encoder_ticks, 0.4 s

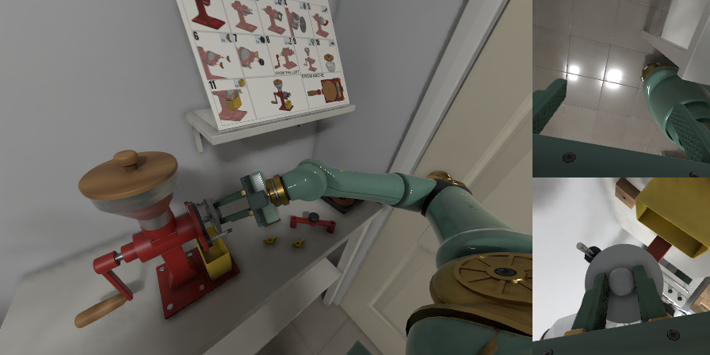R joints 56 69 -48 132 -101 35 105, 466 -130 162, 44 82 -36, -64 0 -77, 27. L joints 28 131 -25 121 147 -83 34, 330 464 182, 0 0 -100, 0 -100 0, 110. Torso joints 262. Base. Head -34 34. Camera 171 -50 455, 68 -47 -57, -57 -83 0
2681,2830,1498,3553,895,2450,3239,27,2372,3533,1768,3424,3724,1101,2432,110,262,0,0,2048,1657,2439

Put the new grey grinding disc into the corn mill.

2712,2800,1466,3563,816,2457,3316,0,2374,3534,1766,3424,3725,1100,2431,110,262,0,0,2048,1657,2439
